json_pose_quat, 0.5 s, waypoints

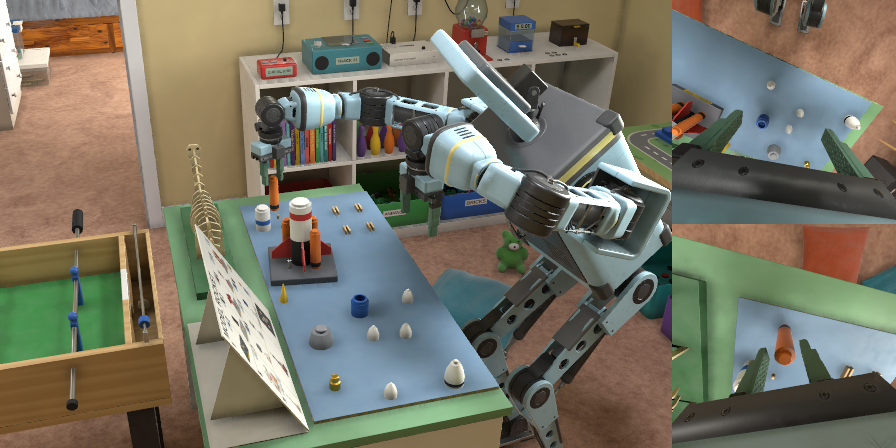R 567 -591 110, 0 0 -100, -96 -28 0, 43. L 455 45 261, 0 0 -100, 0 100 0, 110. Base. Camera 1272 1357 1096, -37 -79 -48, -91 42 0
{"right": {"position": [0.567, -0.591, 0.110], "rotation": [0.001, 0.800, -0.600, 0.001], "gripper": 0.043}, "left": {"position": [0.455, 0.045, 0.261], "rotation": [0.000, 0.000, 1.000, 0.000], "gripper": 0.110}, "base": [0.000, 0.000, 0.000]}

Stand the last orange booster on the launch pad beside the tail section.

{"right": {"gripper": 0.000}}
